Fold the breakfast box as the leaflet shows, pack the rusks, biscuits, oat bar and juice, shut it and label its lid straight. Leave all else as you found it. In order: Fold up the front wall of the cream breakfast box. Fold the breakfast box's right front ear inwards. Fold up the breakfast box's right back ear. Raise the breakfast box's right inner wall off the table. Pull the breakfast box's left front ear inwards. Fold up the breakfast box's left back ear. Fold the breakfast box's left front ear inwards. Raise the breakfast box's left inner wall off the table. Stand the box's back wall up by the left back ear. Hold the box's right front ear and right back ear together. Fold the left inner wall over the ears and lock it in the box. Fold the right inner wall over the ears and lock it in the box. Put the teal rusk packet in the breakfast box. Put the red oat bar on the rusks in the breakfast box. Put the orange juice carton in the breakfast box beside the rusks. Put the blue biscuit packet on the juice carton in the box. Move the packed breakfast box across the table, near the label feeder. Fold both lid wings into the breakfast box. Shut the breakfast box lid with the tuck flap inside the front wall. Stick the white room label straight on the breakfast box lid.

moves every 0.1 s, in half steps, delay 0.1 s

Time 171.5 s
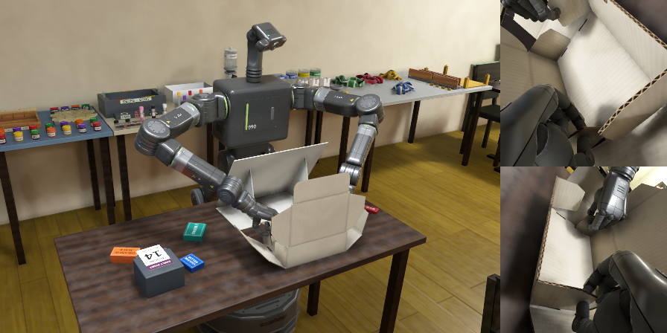C523 R524701581519597485598483513000t517536606i519552608m506544565r490541558l479540552e425620600 L580705593525594478584490553000t516464606i520450607m506454561r490457556l478458551e619614672

R514524480534494504500i502491494m500501498r500501499l500501499
R513526484532494504500
R508526492523496502500
R503528497i502490493r499501499l500501499
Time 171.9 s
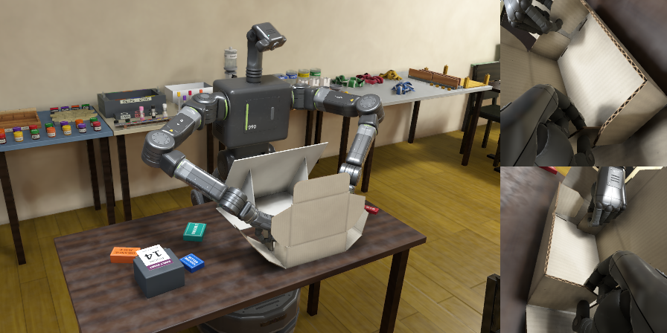C523 R526704578517598505597483514000t517537606i519552608m506545563r490542557l478541551e430630599 L580705593525594478584490553000t516464606i520450607m506454561r490457556l478458551e619614672

R498534500
R496536499503500503500
hold
hold
